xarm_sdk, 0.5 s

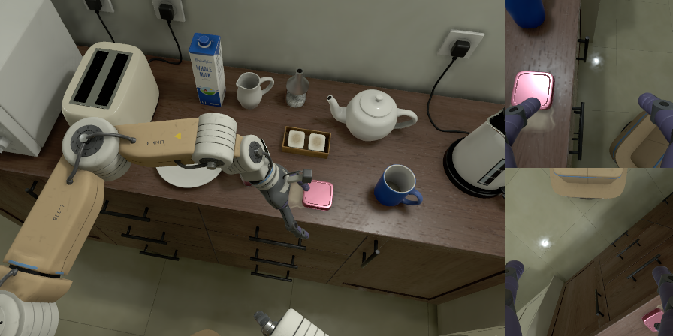R 347 16 248, 0 0 -100, 0 100 0, 126, tips 0 -74 146, 0 74 147. L 563 223 151, 39 -44 -81, -64 -76 10, 99, tips 0 58 146, 0 -58 147. Camera 301 32 952, 25 38 -89, 82 -57 -1
right.set_servo_cartesian([346.6, 16.0, 248.0, -179.8, -0.1, -180.0])
right.set_gripper_position(850)
right.move_thumb(0.0, -74.4, 146.1)
right.move_index(0.0, 73.6, 146.7)
left.set_servo_cartesian([563.0, 222.9, 151.1, 173.2, -35.2, -36.4])
left.set_gripper_position(670)
left.move_thumb(0.0, 58.5, 146.0)
left.move_index(0.0, -57.5, 146.6)

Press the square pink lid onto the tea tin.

right.set_servo_cartesian([346.4, 15.7, 248.1, -179.9, -0.1, -180.0])
left.set_servo_cartesian([652.1, 263.7, 95.7, 179.7, -39.5, -44.5])
left.set_gripper_position(607)
left.move_thumb(0.0, 56.2, 145.7)
left.move_index(0.0, -56.2, 146.3)
